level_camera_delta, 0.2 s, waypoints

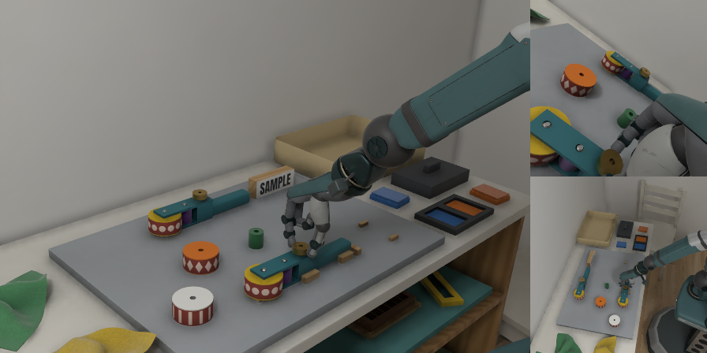R 79 506 903, -10 99 -9, -66 0 75, 14, tips 12 27 124, 16 67 125, 6 44 70. Camera 1400, 2 40 92, 100 -4 0

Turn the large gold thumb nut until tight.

R501500501500501500504t504497500i500503500m500500499
